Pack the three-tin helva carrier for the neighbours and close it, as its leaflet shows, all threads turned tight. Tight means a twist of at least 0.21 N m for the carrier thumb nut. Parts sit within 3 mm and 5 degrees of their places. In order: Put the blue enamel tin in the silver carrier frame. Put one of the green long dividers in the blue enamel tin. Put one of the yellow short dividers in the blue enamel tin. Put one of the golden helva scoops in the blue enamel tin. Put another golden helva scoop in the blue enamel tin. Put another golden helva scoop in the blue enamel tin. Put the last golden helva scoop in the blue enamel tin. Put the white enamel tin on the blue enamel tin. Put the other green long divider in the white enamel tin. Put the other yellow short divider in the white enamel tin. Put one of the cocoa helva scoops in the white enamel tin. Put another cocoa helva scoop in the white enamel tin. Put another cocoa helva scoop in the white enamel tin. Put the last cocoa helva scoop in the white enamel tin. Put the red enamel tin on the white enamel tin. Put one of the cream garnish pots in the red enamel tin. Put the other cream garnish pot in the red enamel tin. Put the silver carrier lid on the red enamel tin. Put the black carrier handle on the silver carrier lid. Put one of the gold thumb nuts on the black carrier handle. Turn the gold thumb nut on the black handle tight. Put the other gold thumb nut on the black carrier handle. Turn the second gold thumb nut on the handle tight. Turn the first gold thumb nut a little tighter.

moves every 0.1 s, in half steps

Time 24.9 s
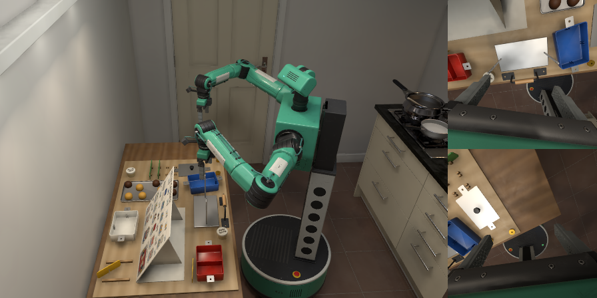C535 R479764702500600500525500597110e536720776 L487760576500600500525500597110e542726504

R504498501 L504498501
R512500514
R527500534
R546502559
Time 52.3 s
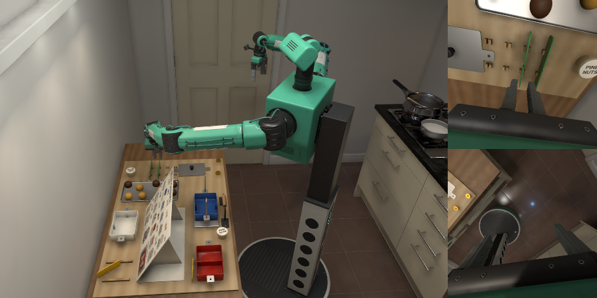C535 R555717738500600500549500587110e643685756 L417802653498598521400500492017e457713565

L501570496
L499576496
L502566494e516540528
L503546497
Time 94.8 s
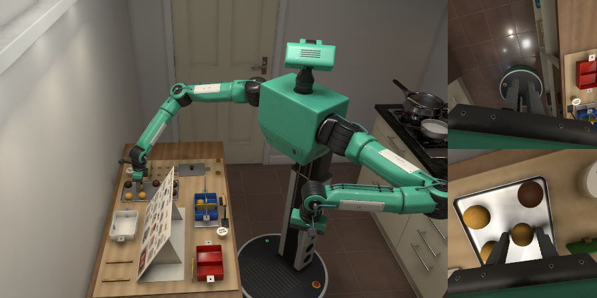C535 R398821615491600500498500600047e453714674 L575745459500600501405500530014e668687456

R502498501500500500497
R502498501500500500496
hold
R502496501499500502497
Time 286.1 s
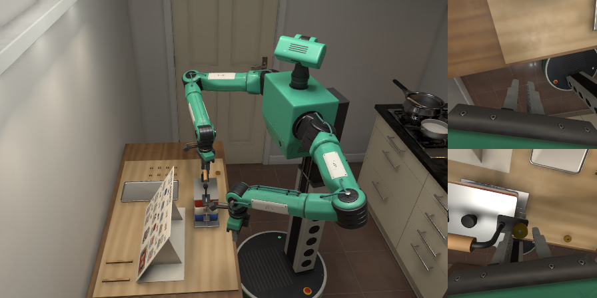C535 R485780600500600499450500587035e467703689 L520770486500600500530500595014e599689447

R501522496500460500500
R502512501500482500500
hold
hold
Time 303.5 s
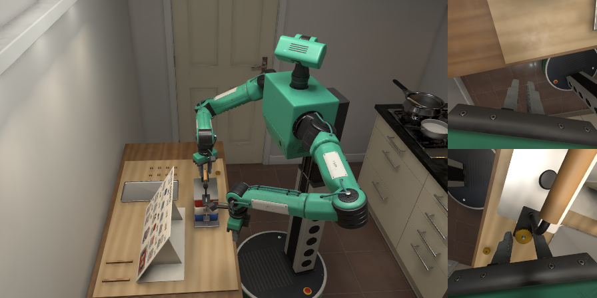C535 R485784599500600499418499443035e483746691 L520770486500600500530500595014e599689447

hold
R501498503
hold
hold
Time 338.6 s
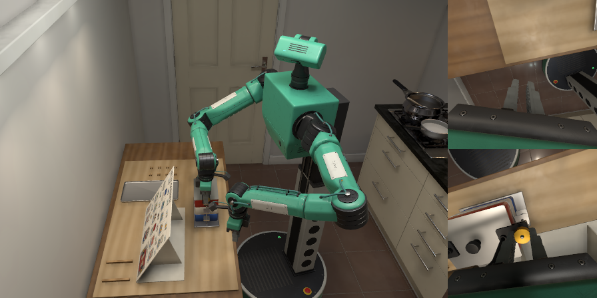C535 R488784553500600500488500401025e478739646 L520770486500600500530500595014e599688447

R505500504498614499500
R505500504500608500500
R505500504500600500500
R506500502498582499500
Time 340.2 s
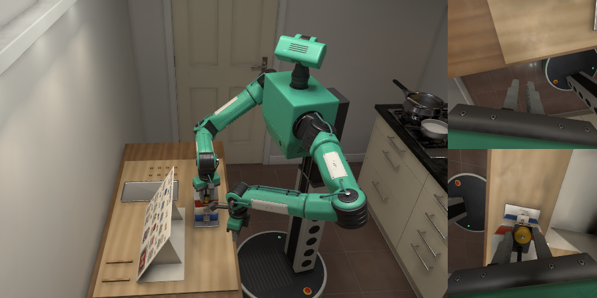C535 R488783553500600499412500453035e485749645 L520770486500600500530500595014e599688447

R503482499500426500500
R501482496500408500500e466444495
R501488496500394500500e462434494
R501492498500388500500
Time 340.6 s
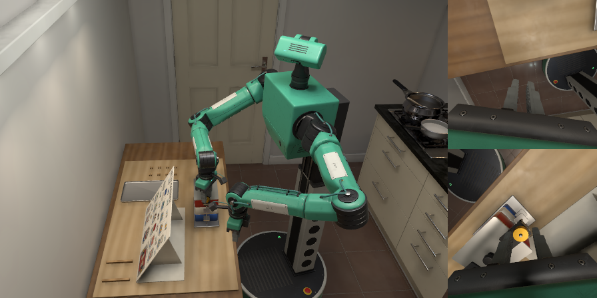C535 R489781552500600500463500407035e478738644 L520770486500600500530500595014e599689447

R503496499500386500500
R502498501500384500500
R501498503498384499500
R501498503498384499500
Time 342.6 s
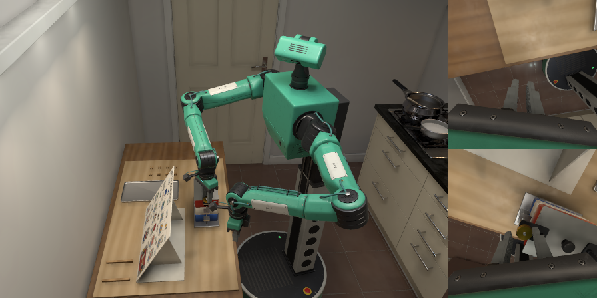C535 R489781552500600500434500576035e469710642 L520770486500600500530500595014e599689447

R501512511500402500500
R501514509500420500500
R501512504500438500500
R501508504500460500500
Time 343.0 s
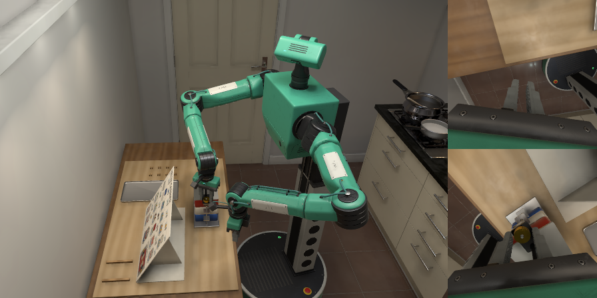C535 R488784553500600500405500531035e469709642 L520770486500600500530500595014e599689447

R501502503500482500500
hold
R501498503
hold
R501498503500500500492
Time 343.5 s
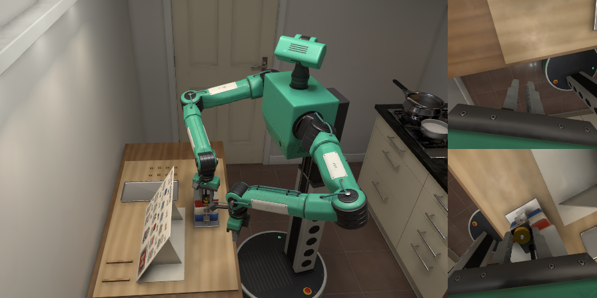C535 R488784553500600500404500527035e469709642 L520770486500600500530500595014e599689447

hold
R502498501498510499492
R501498503498526499500
R501498503500550500500
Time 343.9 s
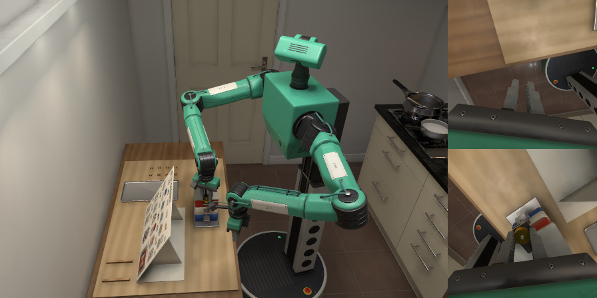C535 R488784553501600499408501539025e469709643 L520770486500600500530500595014e599689447

R501498503500574500492
R501498503499592502500
R501498503499606502492
R501498503500614500500
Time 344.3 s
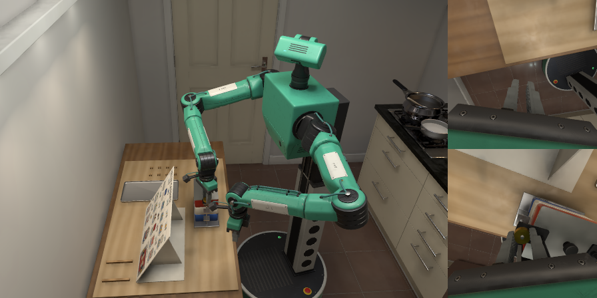C535 R489784553500600500455500589025e469712643 L520770486500600500530500595014e599689447

R501498503500616500500
R501498504500616500500
R501498504500616500500
R501498504500616500500
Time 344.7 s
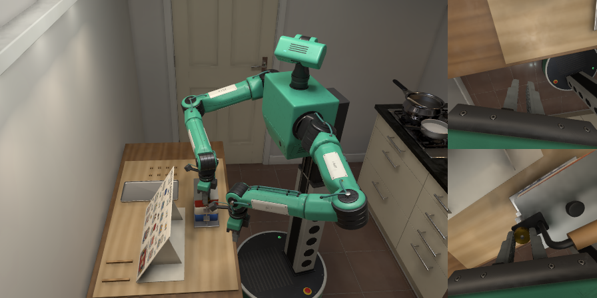C535 R489784553500600500537500593025e470716644 L520770486500600500530500595014e599689447

R501498504500616500500
R501498504500616500500
R501498504500616500500e510534503
R501498504500616500500
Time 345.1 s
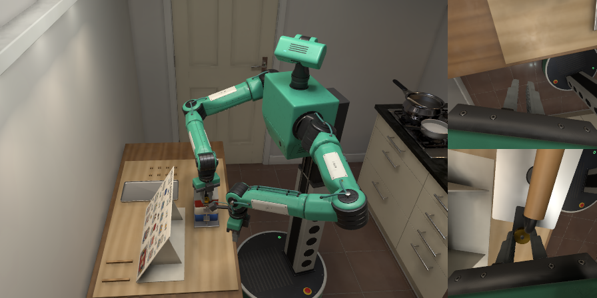C535 R488784553500600500594500533025e471721645 L520770486500600500530500595014e599689447

R503498505500616500500
R503496505500616500500
R503496505500616500500
R503496505500616500500
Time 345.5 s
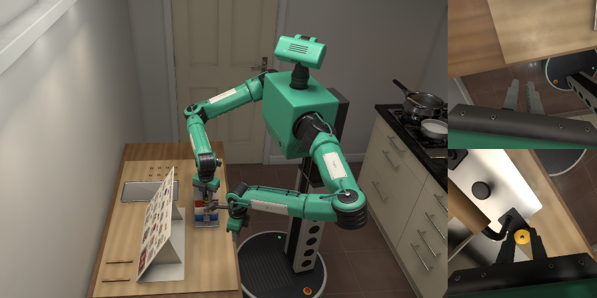C535 R488784553500600500587500451025e473728645 L520770486500600500530500595014e599689447

R503496505500616500500
R503496503499616502500
R503496503499616502500
R503496503500616500500
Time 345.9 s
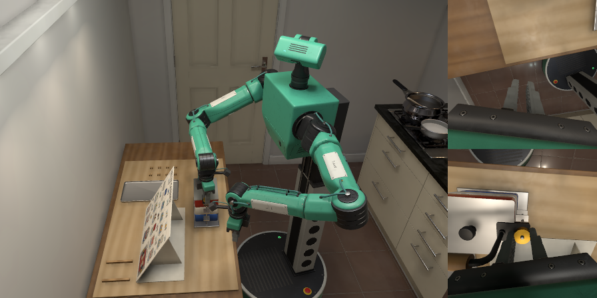C535 R488784553500600500521500402025e476734646 L520770486500600500530500595014e599689447

R503496503498618499500
R503496503498614499500
R503496503500608500500e525542493
R503496503500596500500
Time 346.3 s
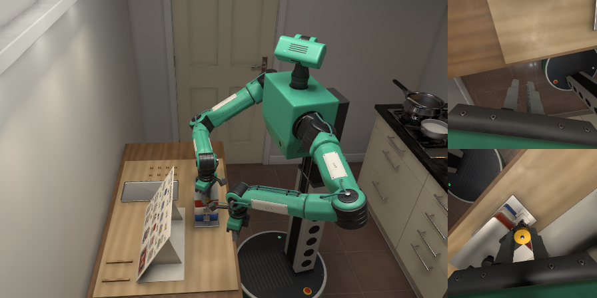C535 R488784553500600500445500416027e480742646 L520770486500600500530500595014e599689447

R503498503500578500492
R503498503500552500500
R503498503500524500492
R503498503500508500500
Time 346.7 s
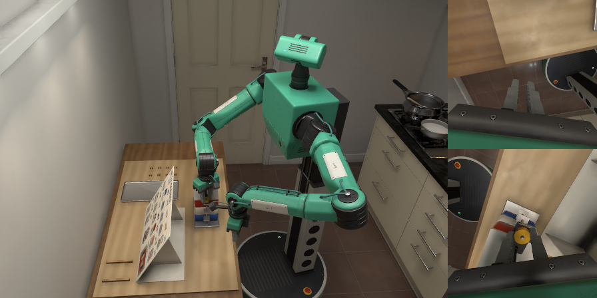C535 R488784553500600500422500438026e483746645 L520770486500600500530500595014e599689447

hold
hold
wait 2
R503498503500524500500
R503498503500548500500
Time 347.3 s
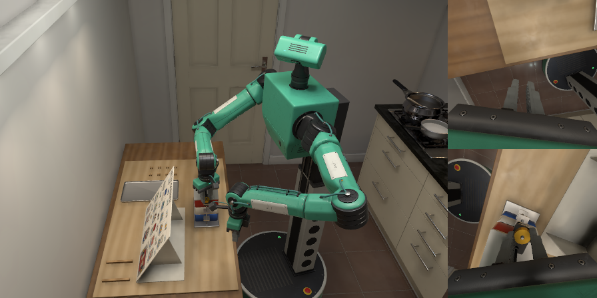C535 R488784553500600500418500443025e483747645 L520770486500600500530500595014e599689447

R503498503500538500500
hold
R503498505500506500500
hold
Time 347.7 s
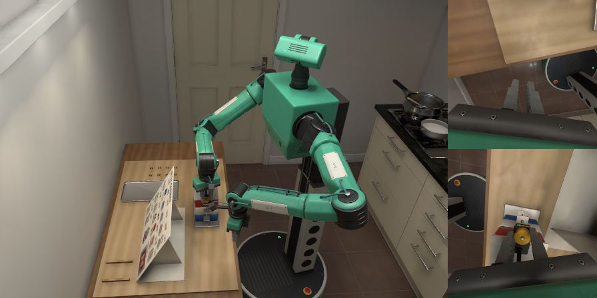C535 R488784553500600499410500457026e485749644 L520770486500600500530500595014e599689447

hold
R503498505500502500510
R503498505500502500509
hold
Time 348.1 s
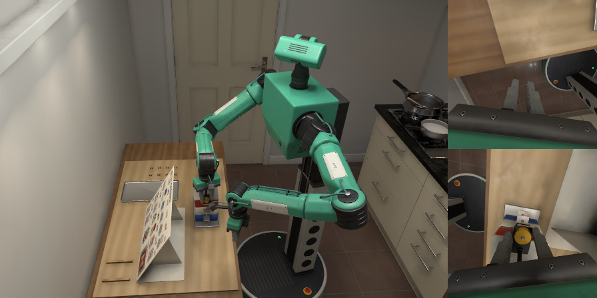C535 R489784553500600499409500458035e485749645 L520770486500600500530500595014e599689447

hold
hold
hold
hold
R501488503500484500500
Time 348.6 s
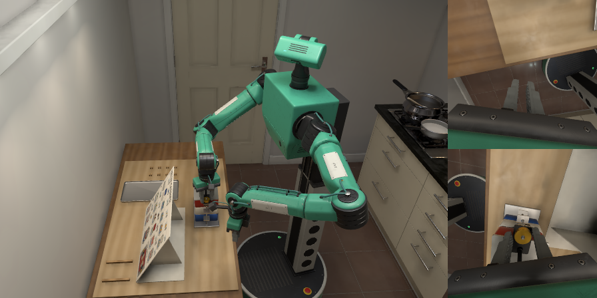C535 R489784553500600499410500457035e485749645 L520770486500600500530500595014e599689447

R501474503500466500500
R501460498500448500500
R502454492500432500500e466440487
R503462484500422500500e464426482
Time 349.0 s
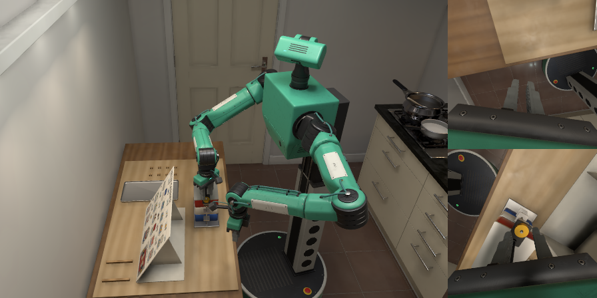C535 R489776552500600500435500424035e480741643 L520770486500600500530500595014e599689447

R503474478500416500500
R504484476500416500500
R512486481500416500500
R541486505500422500500
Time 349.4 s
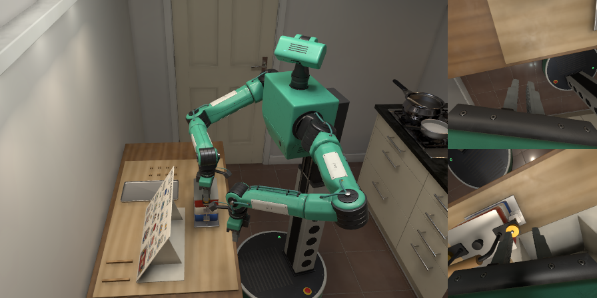C535 R490773547500600500491500400035e476730639 L520770486500600500530500595014e599689447

R567486528498428499500
R566490544498426499500
R549492549500418500500
R530494550500414500500
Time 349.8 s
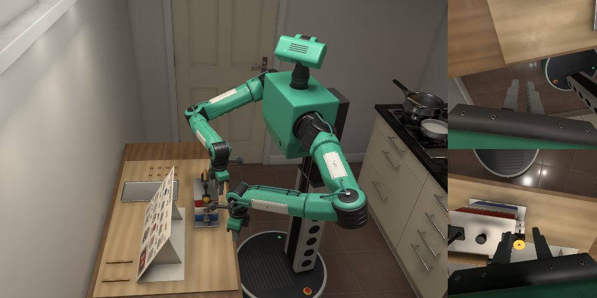C535 R502771556500600499547500412035e474728643 L520770486500600500530500595014e599689447

R520496548500414500500
R513498550500416500500
R509496549502414501500
R504496547503414499500
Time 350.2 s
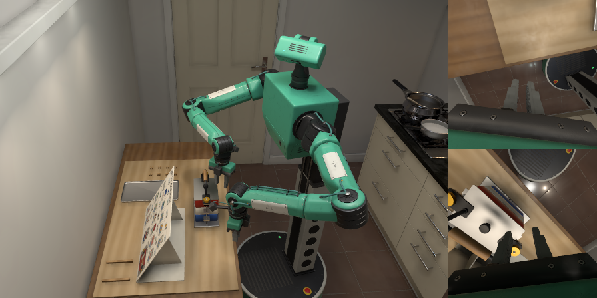C535 R505771565499600500590500457035e470723651 L520770486500600500530500595014e599689447

R502498547501414498500
R500500546500414500500
R498498546500414500500
R498498546500414500500
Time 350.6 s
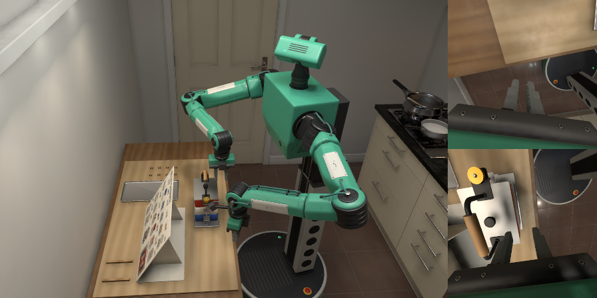C535 R504771575500600500598500519035e468718659 L520770486500600500530500595014e599689447

R498498546500414500500
R498498546500414500500
R496498545500414500500
R494498544500414500500
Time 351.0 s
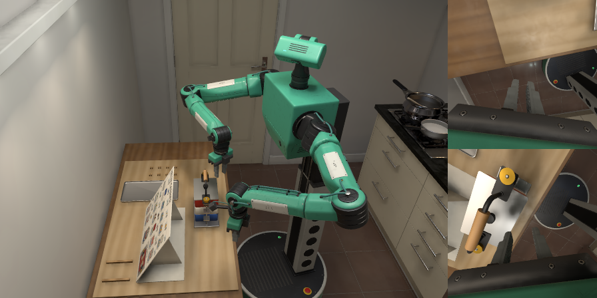C535 R503771584500600499568501573035e466713669 L520770486500600500530500595014e599689447

R494500546500414500500e501490544
R491500548502414501500e504502547
R487498546502414501500e503496549
R483498547500414500500e503480549
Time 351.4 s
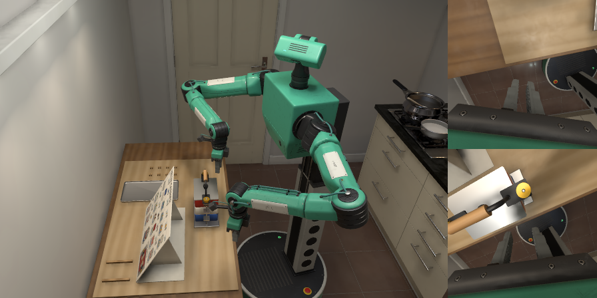C535 R501771593500600499511501599035e467711679 L520770486500600500530500595014e599689447

R475500545500414500500
R464500535500414500500
R455500523500418500500
R450504511500428500500
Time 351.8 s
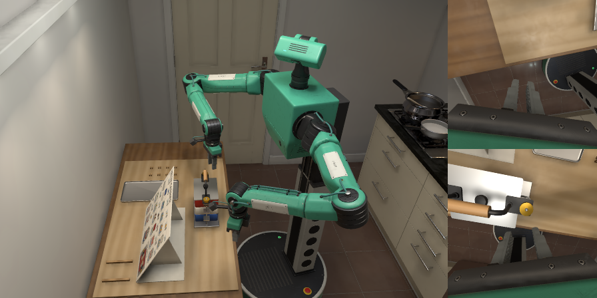C535 R492771599500600499452501588035e467706688 L520770486500600500530500595014e599689447

R453512504502440501500
R462522500502462501500
R475528500500482500500
R489520501
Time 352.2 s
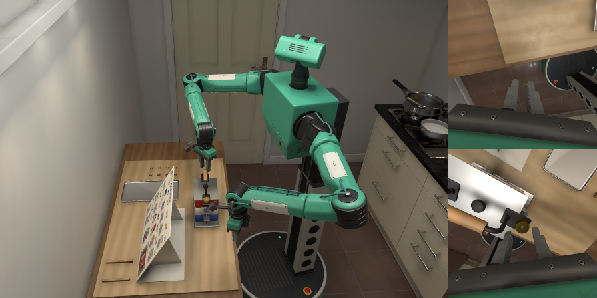C535 R485776599501600500433500574035e468706690 L520770486500600500530500595014e599689447

R499506502499498502500
hold
hold
R503516503
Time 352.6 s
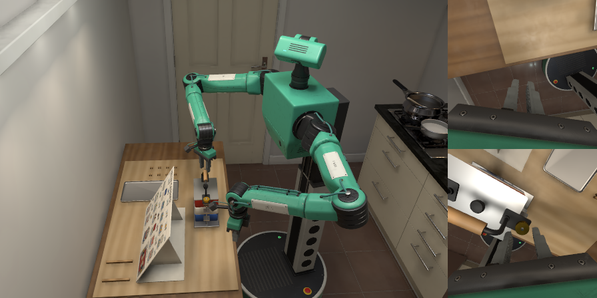C535 R485776599500600500432500573035e468707689 L520770486500600500530500595014e599689447

R503532503
R503536503
R501528503
R501516503
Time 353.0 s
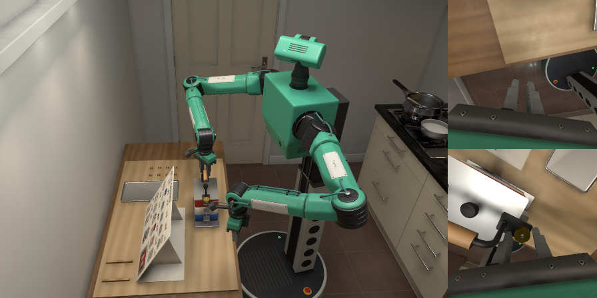C535 R485784599500600500432500574035e468710689 L520770486500600500530500595014e599689447

hold
hold
R503498503500500500492
R503500503501502498500
R501500503501516498500
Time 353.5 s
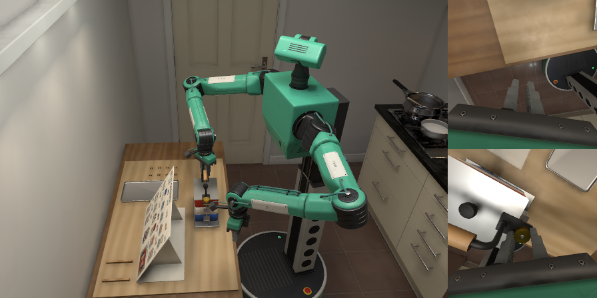C535 R485784599501600500434500575027e468711689 L520770486500600500530500595014e599689447

R501498503500534500492
R501498503499554502500
R501498503499570502500
R501498503500588500500
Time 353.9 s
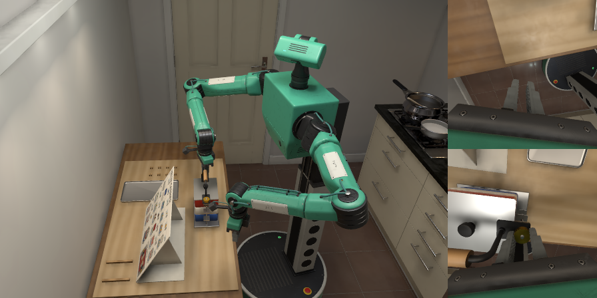C535 R485784599500600500471500596025e469714689 L520770486500600500530500595014e599689447

R501498503500600500492e504518506
R501498503500604500500
R501498503500606500500
R503498505500606500500
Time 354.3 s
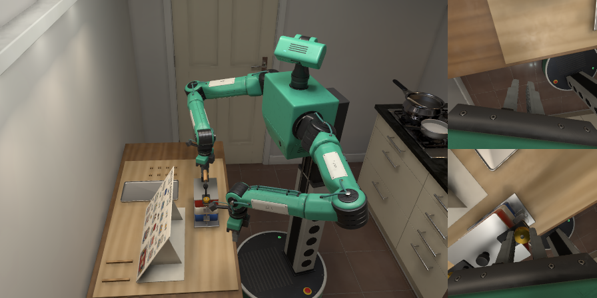C535 R485784599501600500545500589025e470718690 L520770486500600500530500595014e599689447

R503498505502606501500
R503498505502600501500
R503498505500590500500
R503498505500576500500
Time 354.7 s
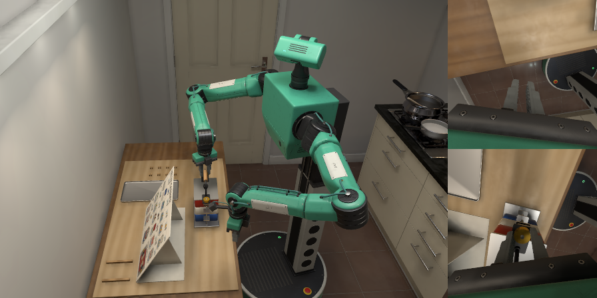C535 R485784599500600500591500542027e472723691 L520770486500600500530500595014e599689447

R503498505500560500492
R505498504500534500500
R506498502500514500500
hold
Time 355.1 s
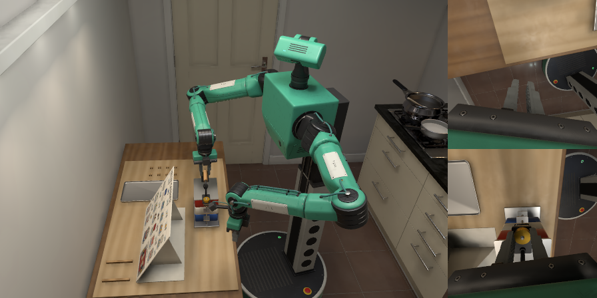C535 R485784599500600500598500521026e473726692 L520770486500600500530500595014e599689447

hold
hold
hold
R504498501500524500500
R504498501500546500500
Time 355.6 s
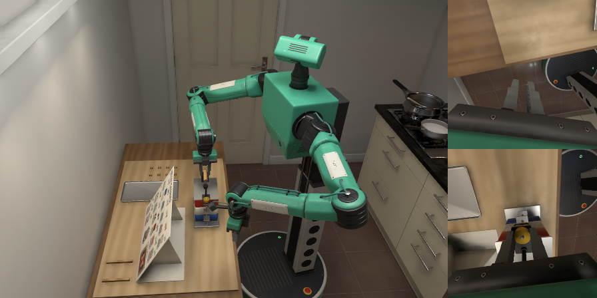C535 R485784599500600500600500509025e473726691 L520770486500600500530500595014e599689447

R503498503500536500500
R504500506500516500500
hold
hold
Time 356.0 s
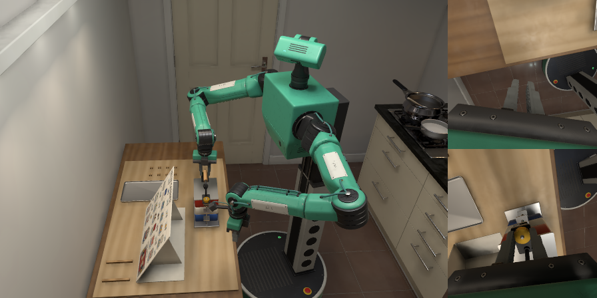C535 R485784599500600500600500498026e474727692 L520770486500600500530500595014e599689447

R505500504501502498510
R505500504501502498509
hold
R499498502500500500500
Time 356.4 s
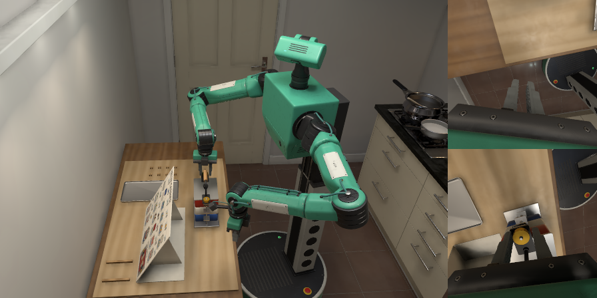C535 R485784599500600500600500497035e474728692 L520770486500600500530500595014e599689447

R499498502
hold
hold
R503476503e492480498
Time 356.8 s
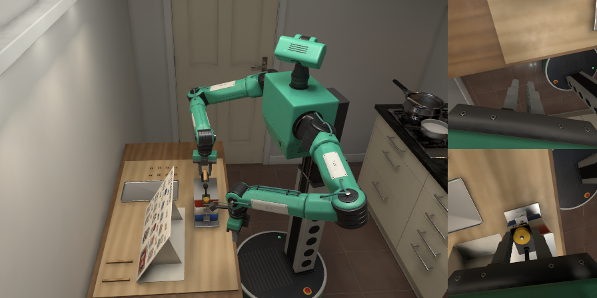C535 R485784599501600500600499497035e474728692 L520770486500600500530500595014e599689447

R502452507e489468501
R503432524e494466519
R506426546
R509428576
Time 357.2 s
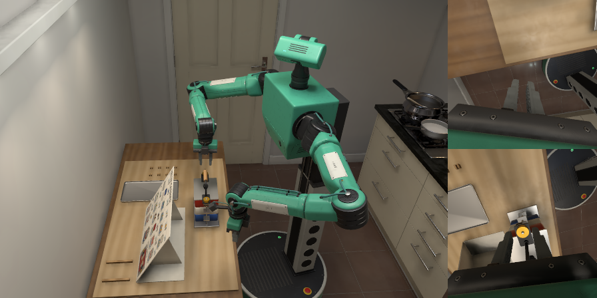C535 R486769605500600500600500498035e473720696 L520770486500600500530500595014e599689447

R512436600
R513446609
R514454607
R511462596
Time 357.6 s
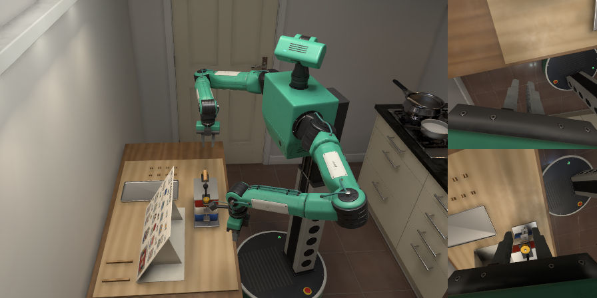C535 R488759628500600499600500498035e480712718 L520770486500600500530500595014e599689447

R510468581
R508476559
R506482542
R503490524
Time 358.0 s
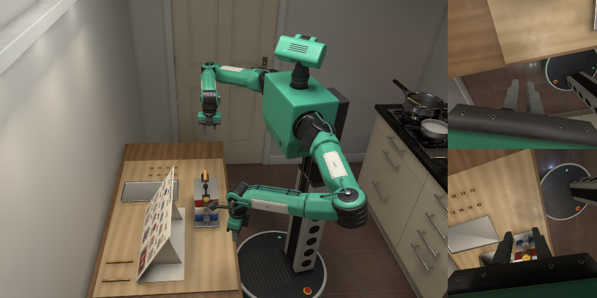C535 R489754639500600500600500498035e489707731 L520770486500600500530500595014e599689447

hold
hold
hold
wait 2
R504500501
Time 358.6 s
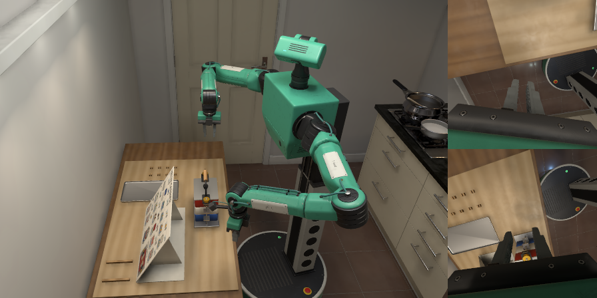C535 R489754639500600500600500498035e490707732 L520770486500600500530500595014e599689447

hold
hold
hold
hold
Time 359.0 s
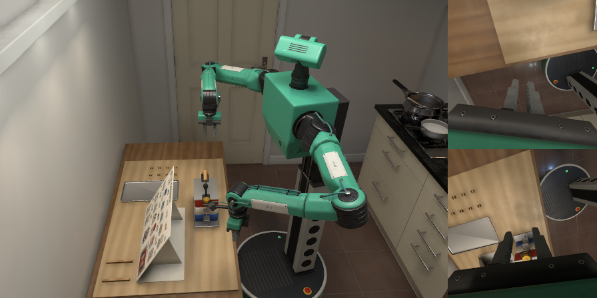C535 R489754639500600500600500498035e489707732 L520770486500600500530500595014e599689447

hold
hold
hold
hold
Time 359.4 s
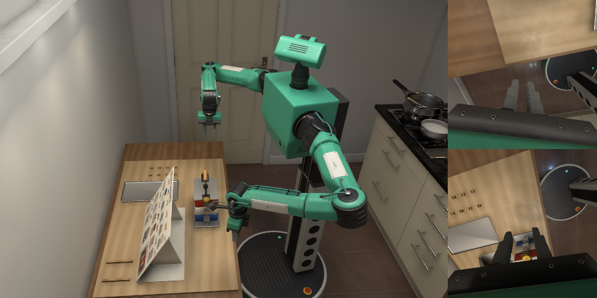C535 R489754639500600500600500498035e489707732 L520770486500600500530500595014e599689447

done
